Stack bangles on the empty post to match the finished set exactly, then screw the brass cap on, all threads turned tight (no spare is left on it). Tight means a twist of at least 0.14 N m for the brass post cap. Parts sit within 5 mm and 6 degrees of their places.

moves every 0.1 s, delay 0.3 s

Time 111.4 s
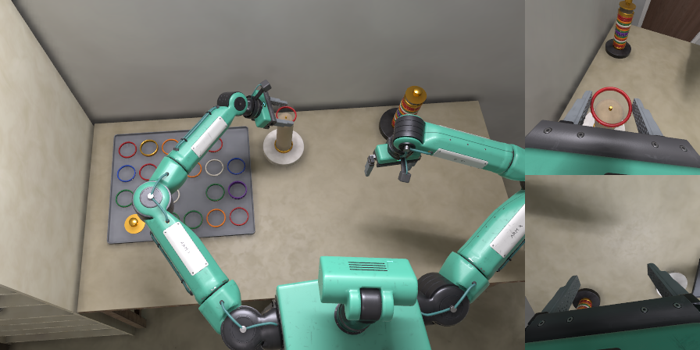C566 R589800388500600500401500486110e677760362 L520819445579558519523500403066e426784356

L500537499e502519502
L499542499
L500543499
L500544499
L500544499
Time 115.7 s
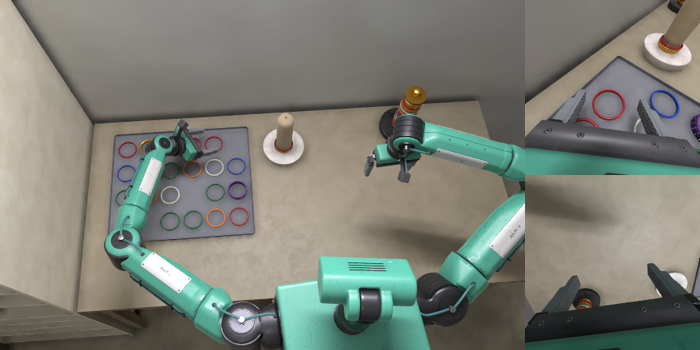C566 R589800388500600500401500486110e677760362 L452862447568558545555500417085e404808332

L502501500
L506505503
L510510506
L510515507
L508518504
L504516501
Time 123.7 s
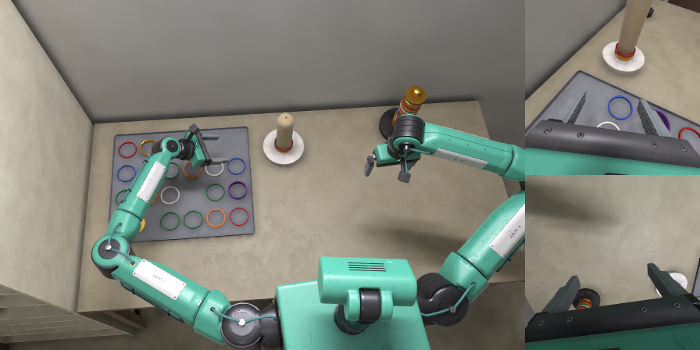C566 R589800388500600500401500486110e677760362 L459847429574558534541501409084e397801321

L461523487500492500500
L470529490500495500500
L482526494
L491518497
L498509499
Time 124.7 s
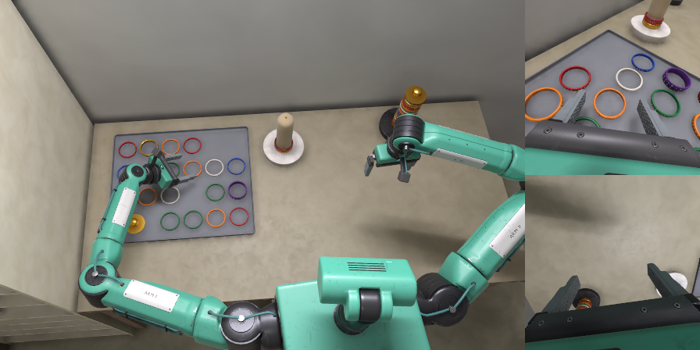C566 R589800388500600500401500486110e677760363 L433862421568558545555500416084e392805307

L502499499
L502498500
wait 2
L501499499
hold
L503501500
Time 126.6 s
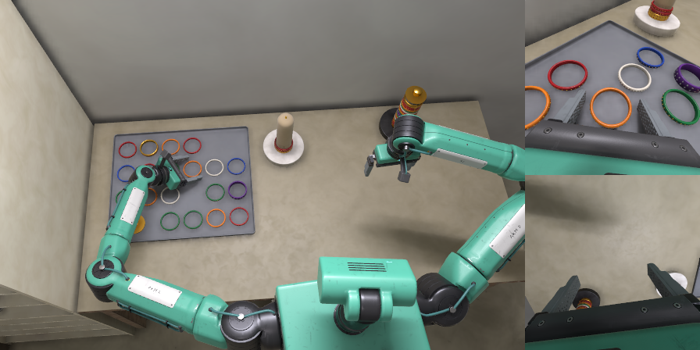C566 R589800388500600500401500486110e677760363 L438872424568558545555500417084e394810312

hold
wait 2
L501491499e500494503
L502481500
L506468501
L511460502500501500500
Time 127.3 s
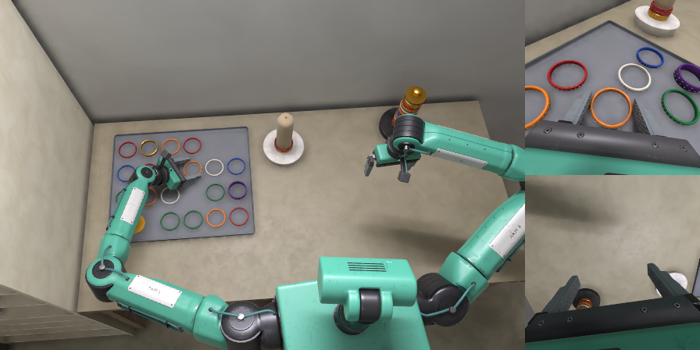C566 R589800388500600500401500486110e677760363 L438872424568558545555500417068e394809312

L519453504500502500500
L527451506500504500500
L533453508500505500500e505483517
L537456508500506500500e507482521
L540459509500506500500
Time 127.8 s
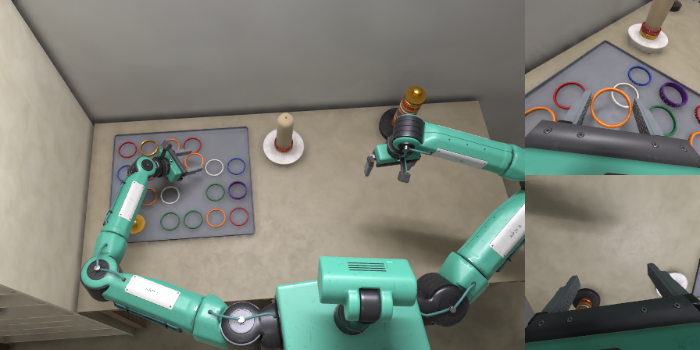C566 R589800388500600500401500486110e677760363 L444853426569558544554500416068e393801313

L543461509500506500500
L544463510500507500500
L547466511500508500500
L548470511500507500500e519487532
L549471512501507500500e521487532
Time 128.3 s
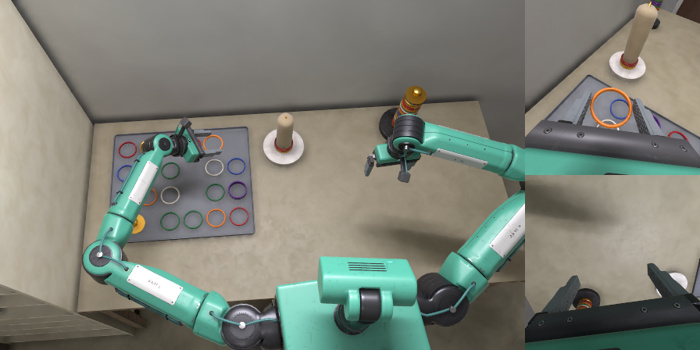C566 R589800388500600500401500486110e677760363 L467829432573558535543500410068e398793324

L550475512501507500500e524487533
L552479512500507500500
L553484512500506500500
L554488512500505500500
L550495512501504500500
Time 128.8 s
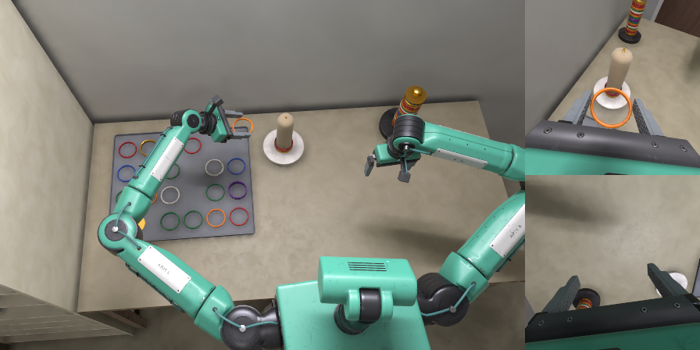C566 R589800388500600500401500486110e677760362 L490817438577558526532500405068e410786341

L544501511501503500500e528499525
L532505507e521500518
L520504504e514503512
L509502501e508503507
Le503501502
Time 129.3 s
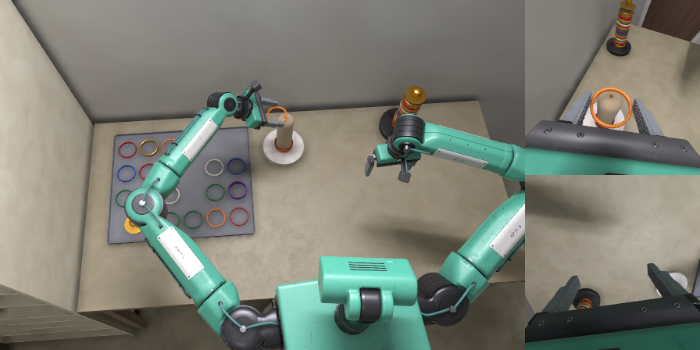C566 R589800389500600500401500486110e677760362 L518814444579559519523500403068e425784355

hold
L499499499
L499501499
L499507499
L498514499
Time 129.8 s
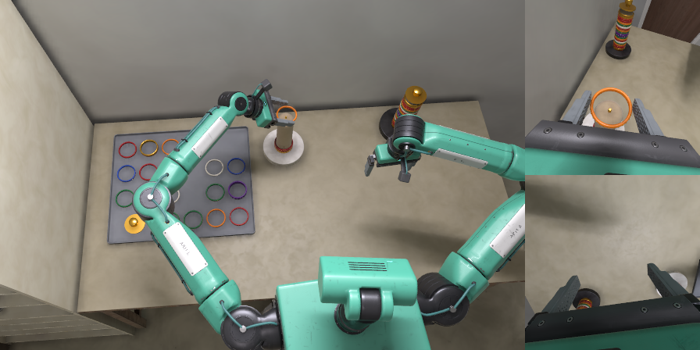C566 R589800388500600500401500486110e677760362 L520815445579558520524500403068e426785356

L498522499
L499529499
L500537499e503520504
L500544499e504522504
L500548499e505526504
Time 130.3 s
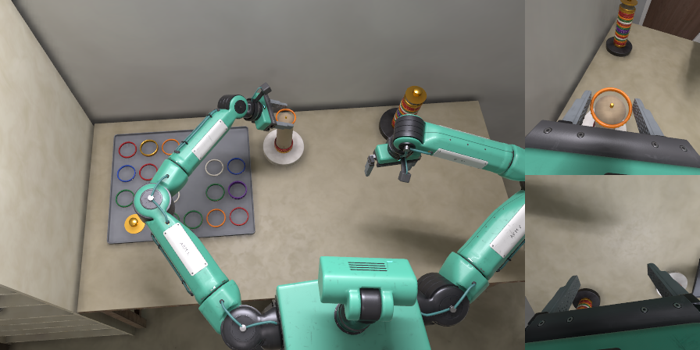C566 R589800388500600500401500486110e677760362 L520823445579558519524500403068e426790357

L499549499500500500500e504529501
L499546499e505527501
L499542498e506524502
L500532498
L500520499500500500517
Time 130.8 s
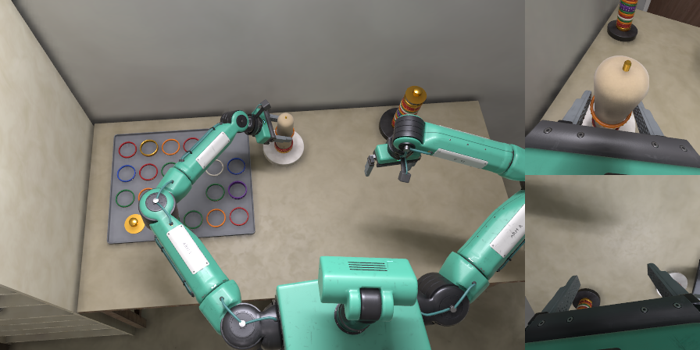C566 R589800389500600500401500486110e677760362 L520847445579558519524500403068e427803357

L500508499
L500502499
L500499499
hold
hold
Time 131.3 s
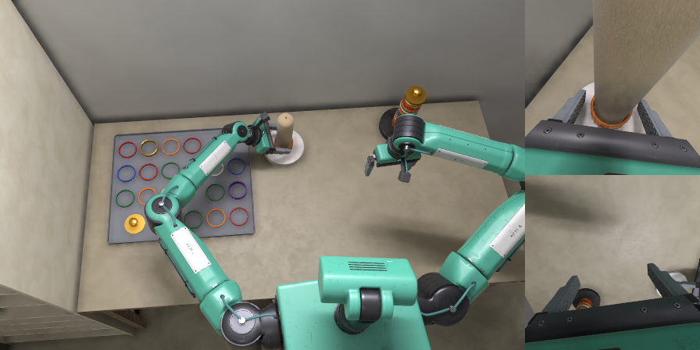C566 R589800388500600500401500486110e677760362 L520860445579558519523500403085e428809357

hold
hold
L499499498
hold
L499499499
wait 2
L494497497
L486496495
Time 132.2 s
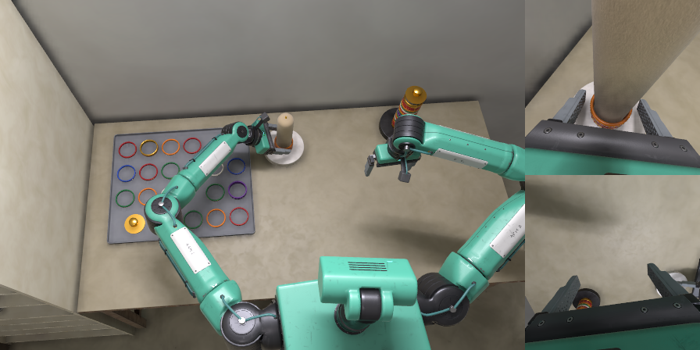C566 R589800388500600500401500486110e677760362 L519860445579558519523500403085e428809357

L474493492
L466491489
L459488485e476495479
L456486481500499500500e473492475
L455484477500498500500e470491469
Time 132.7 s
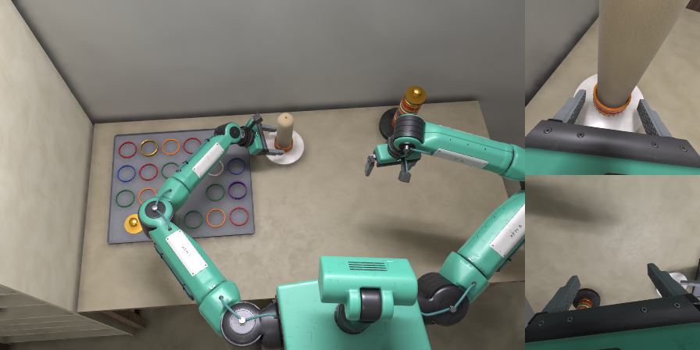C566 R589800388500600500401500486110e677760362 L507857441579558519524500403085e422808352

L457484474500497500500e471490468
L459485472500495500500
L461487469500493499500
L462489465500492499500
L464492464499491500500
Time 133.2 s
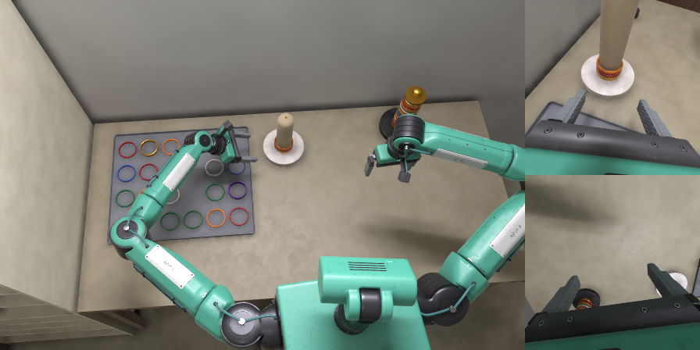C566 R589800388500600500401500486110e677760362 L486850430578558524529501404085e405803334

L465496463499490500500
L466502462500490500500e481495448
L467511463500491500500e486497453
L470519466500491500500e489499455
L476526473500493500500e494504468
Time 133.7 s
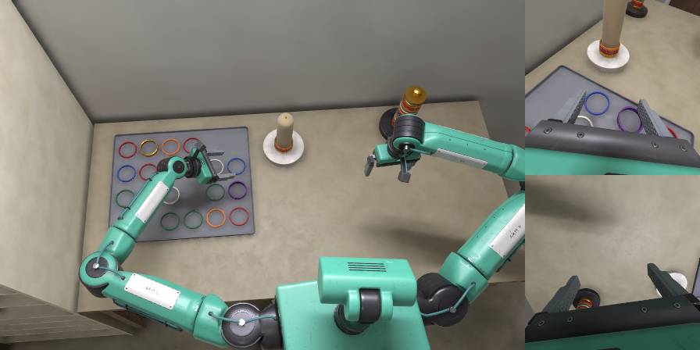C566 R589800388500600500401500486110e677760362 L467847411572558537545500411085e391799307

L483528481500496500500e497504481
L490525488499498500500
L495518494
L498508497
hold
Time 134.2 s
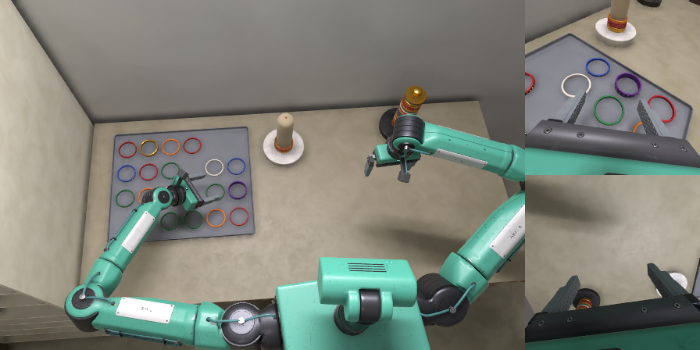C566 R589800388500600500401500486110e677760363 L455861399568558545555500416085e388800291

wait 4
L501499500
hold
hold
hold
L506503502
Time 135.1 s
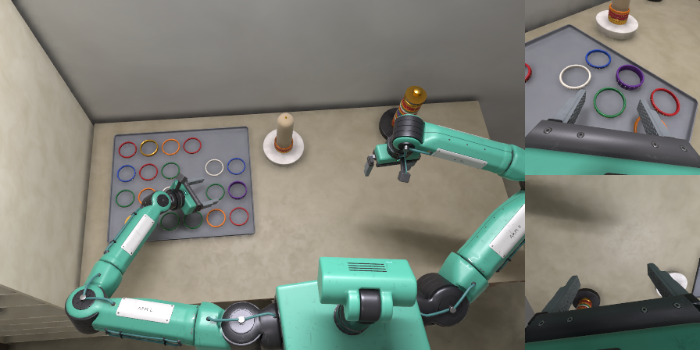C566 R589800388500600500401500486110e677760363 L454862398568558544555500416085e388801291

L511508506
L513514507
L512517507
L508517504
L503514501
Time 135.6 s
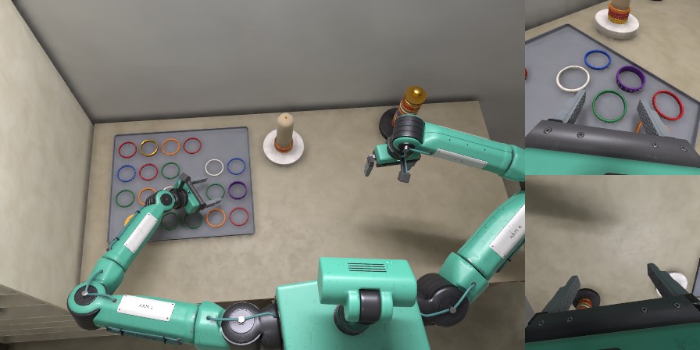C566 R589800389500600500401500486110e677760363 L458867401568558544555500416085e389802295

L501508499
hold
hold
L501500499500499500472
hold
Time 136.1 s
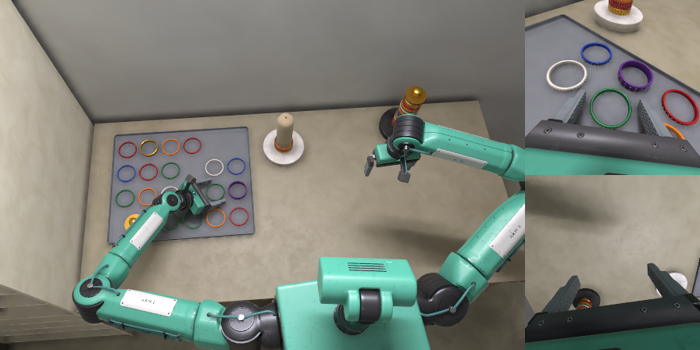C566 R589800388500600500401500486110e677760363 L460872402568558545555500416085e390805298

hold
hold
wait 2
L500493499
L501484500
L504471502
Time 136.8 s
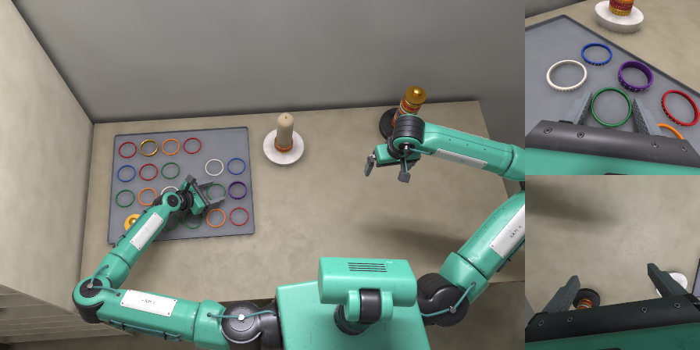C566 R589800388500600500401500486110e677760363 L460872402568558545556500417067e390805298

L508462504501501500500
L513455508501502500500
L518453512500503500500e502484515
L523453515500505500500e505485524
L527455518500506500500
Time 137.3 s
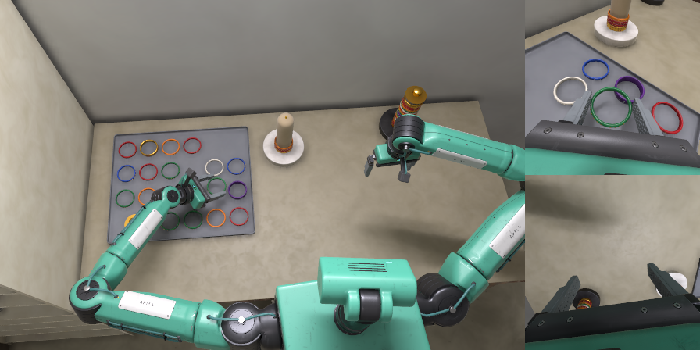C566 R589800388500600500401500486110e677760363 L463854405568558544554500416067e389801298

L529458520500506500500
L531460521500506500500
L533463522500506500500
L535465523501507500500
L536468524501507500500e520489541
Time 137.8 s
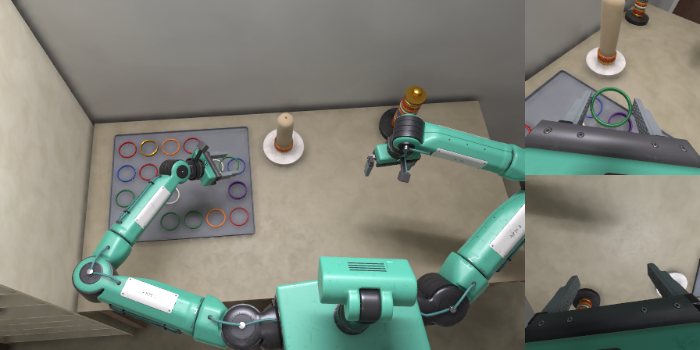C566 R589800389500600500401500486110e677760363 L476834414572558537546500411067e393794312

L537471524500507500500e524487543
L539473526500507500500e527489543
L540477527501507500500e531491544
L541482528501507500500
L540488528501506500500
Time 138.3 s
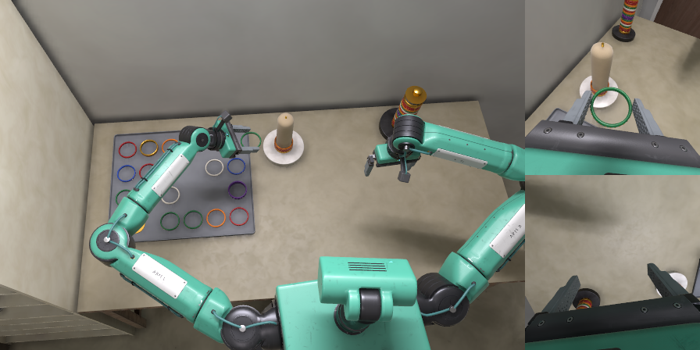C566 R589800388500600500401500486110e677760363 L498817429577558526532500405067e405787334

L538495526500504500500
L533501522500502500500
L524504516
L515504510
L506502504
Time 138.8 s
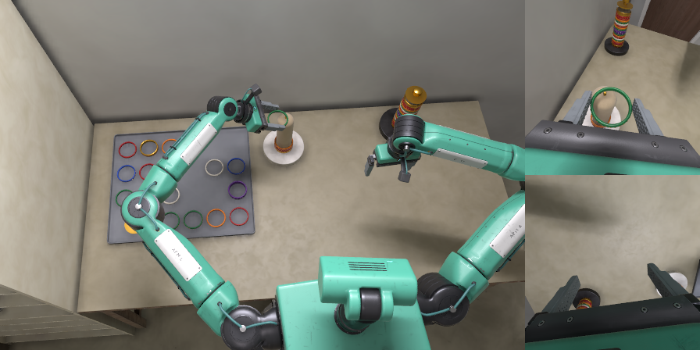C566 R589800389500600500401500486110e677760362 L518814443579559519524500403067e422786354

hold
hold
hold
hold
hold
L499500499
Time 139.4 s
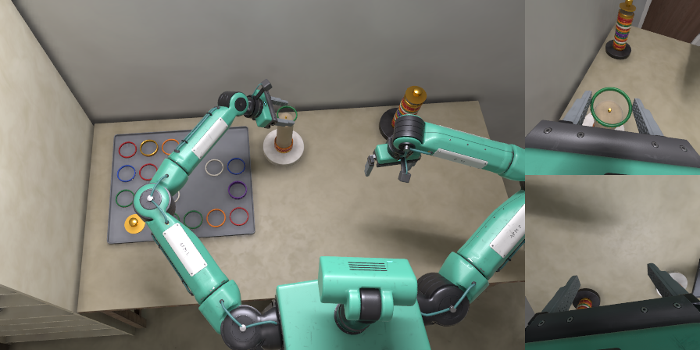C566 R589800388500600500401500486110e677760362 L520815445579558520524500403067e426787357

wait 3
L499506498500501500500e502502502
L499513498
L499521499
L499528499
L499535499
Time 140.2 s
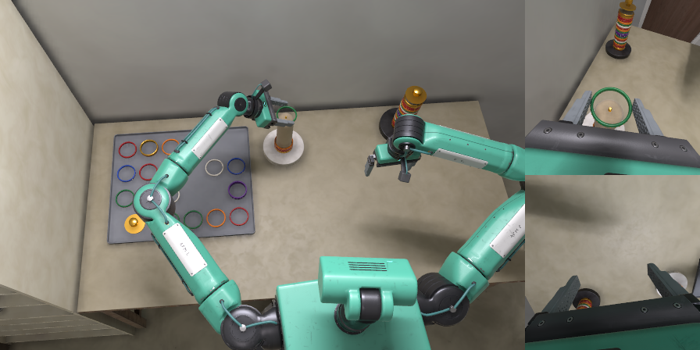C566 R589800388500600500401500486110e677760362 L520817445579558519523500403067e426788357

L500542499e502521501
L500546499
L500547499
L500545499
L500540499
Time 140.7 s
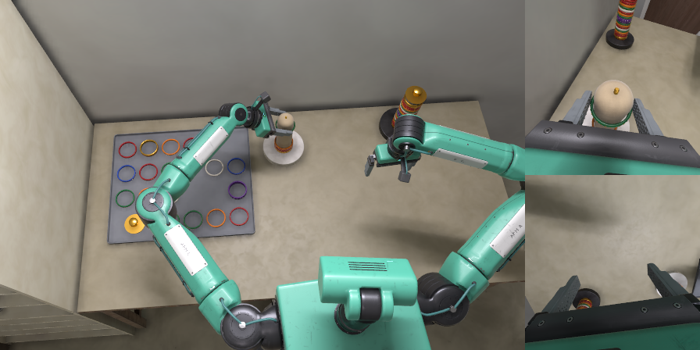C566 R589800388500600500401500486110e677760362 L520838445579558519523500403067e426798357

L499529499
L500519499500500500518e504511500
L500508499e503503501
hold
hold
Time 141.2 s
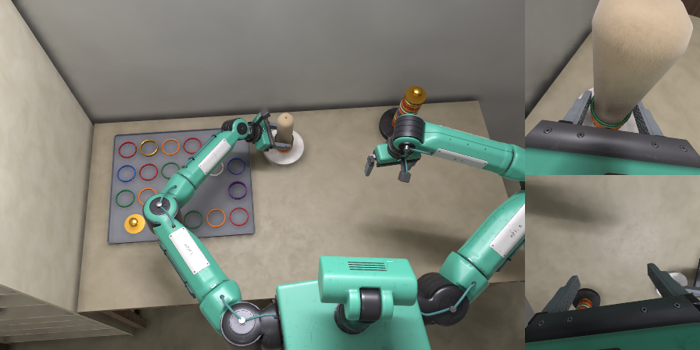C566 R589800389500600500401500486110e677760362 L520856445579558519523500403067e428809357

L500499499
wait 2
L493497497
L485496495
L475493493
L466491490
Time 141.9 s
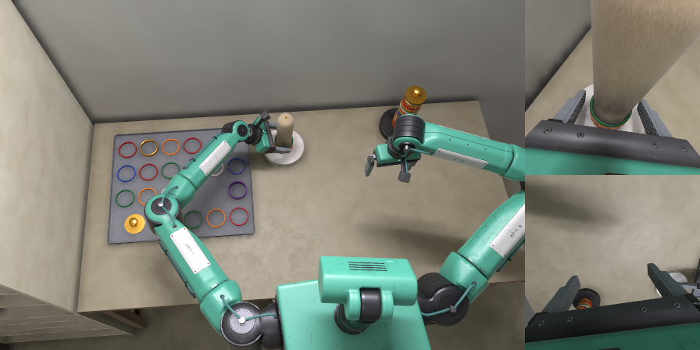C566 R589800389500600500401500486110e677760362 L520858445579558519523500403085e428809357

L458488488500499500500e476494479
L453486486e474494475
L452484484500498500500e473492472
L452484483500496500500e473491470
L453485483500493500500e474493468
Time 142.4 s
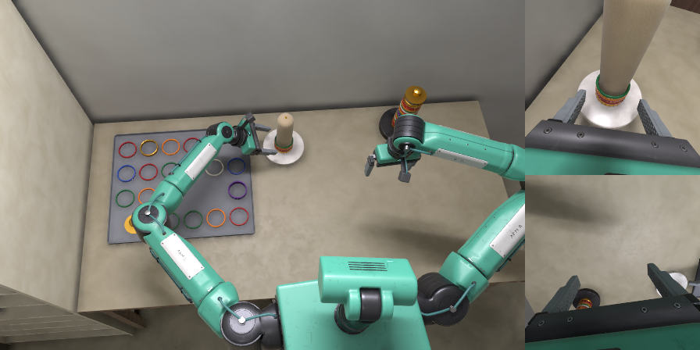C566 R589800389500600500401500486110e677760362 L502854441579558520524500403085e416807347

L452487482500491500500e474494464
L453492481500489499500e476493464
L453498480500488499500
L454509480500487500500
L459520482500488500500
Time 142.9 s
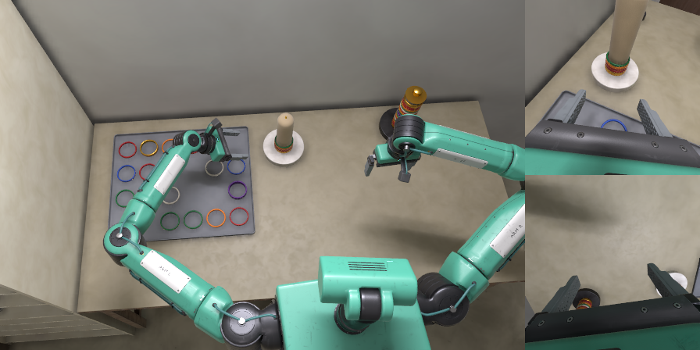C566 R589800388500600500401500486110e677760362 L474846431575558531538500407085e401802328

L469529486500491500500
L479531491500494500500
L489526495
L494518497
L498508498
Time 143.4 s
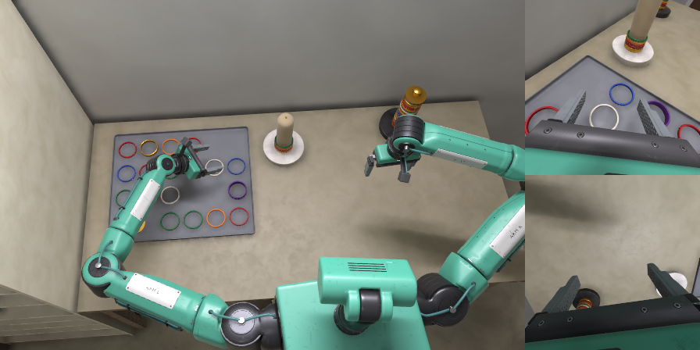C566 R589800388500600500401500486110e677760362 L456856423569558544554500416085e393805311

hold
hold
L501499499
hold
hold
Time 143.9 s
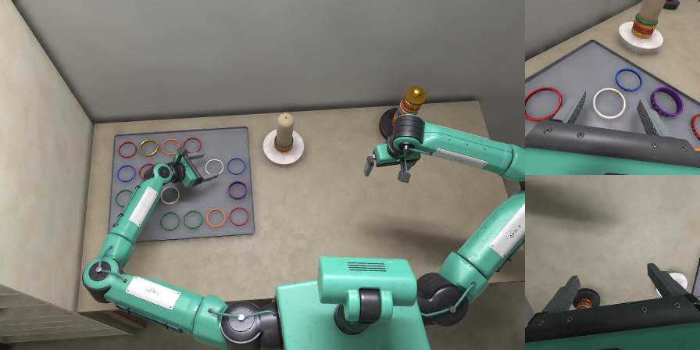C566 R589800388500600500401500486110e677760363 L453863422568558545555500417085e393807311

L502499500
hold
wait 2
L505502502e502498506
L509507505
L511513507
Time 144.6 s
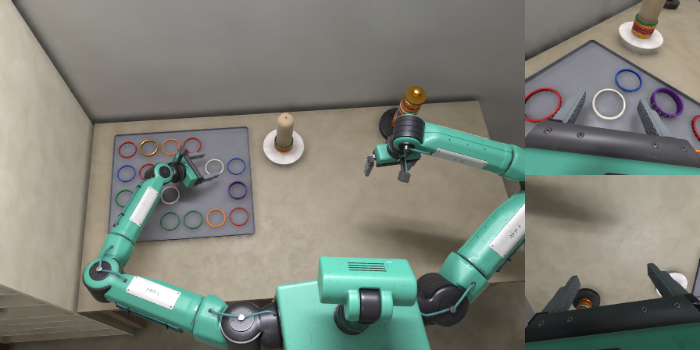C566 R589800388500600500401500486110e677760363 L453863423568558545555500417085e394807311

L510518506
L505517503
L502513500
L501507499
hold
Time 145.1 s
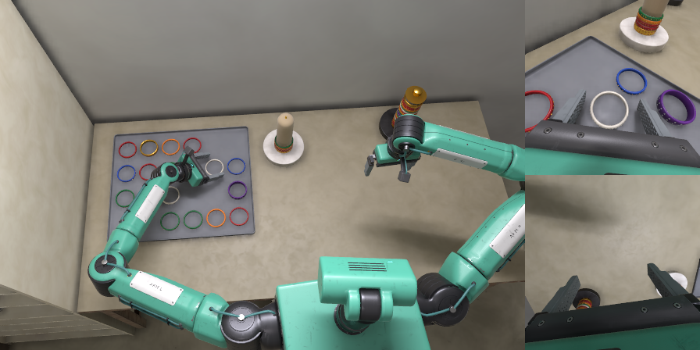C566 R589800389500600500401500486110e677760363 L458870426568558545555500417085e396810316

L500499500
L500499499500500501472
hold
hold
hold
hold
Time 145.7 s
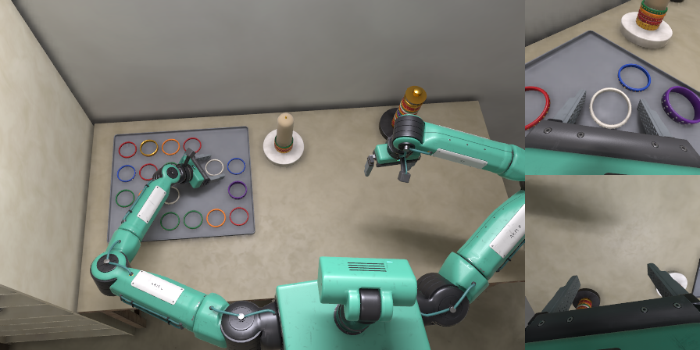C566 R589800388500600500401500486110e677760363 L458872426568558545555500417069e396811316

hold
L501492500
L502483500
L504470500
L508460501
L514452504500502500500e500479506
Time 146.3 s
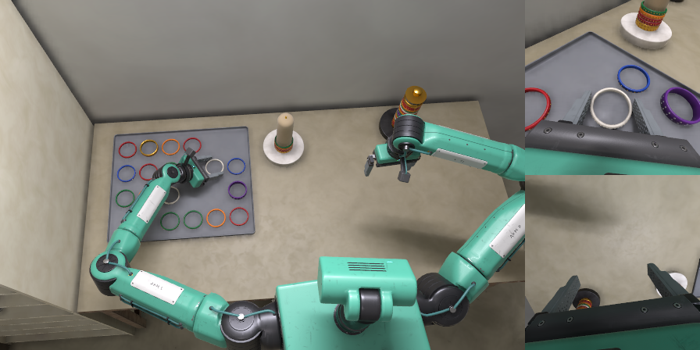C566 R589800389500600500401500486110e677760363 L458869426568558545555500417067e396810316

L521450506500504499500
L527451507500505499500
L531454508500506500500
L534455510500507500500
L536458511500508500500e514483528
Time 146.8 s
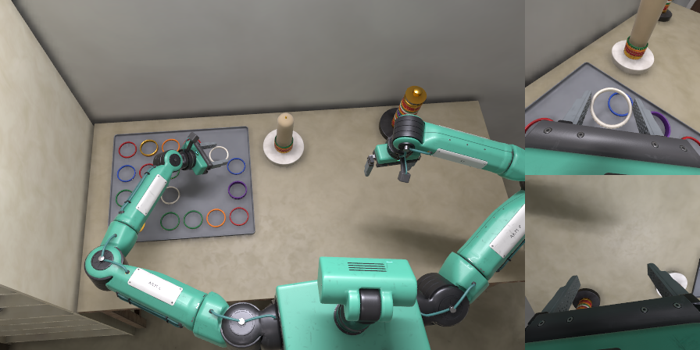C566 R589800388500600500401500486110e677760363 L466846428570558542551500414067e396800319

L539460511500508500500
L541463511500508500500
L544466512500508500500
L545470513501508500500
L548475513501508500500e530491536
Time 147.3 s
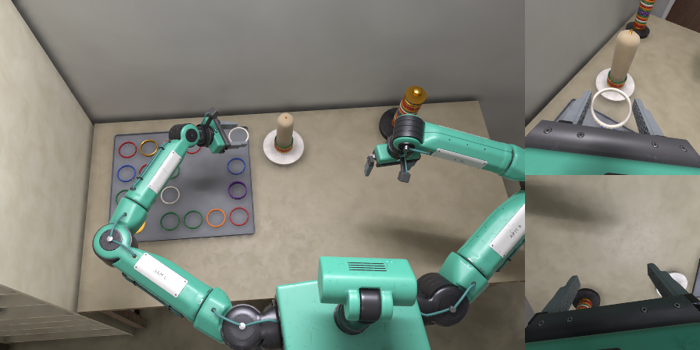C566 R589800388500600500401500486110e677760363 L486824434575558531539500408067e404792334

L549481514501507500500e533492536
L547490513500506500500e534494534
L542499512500504500500e530498527
L530503509
L518504505
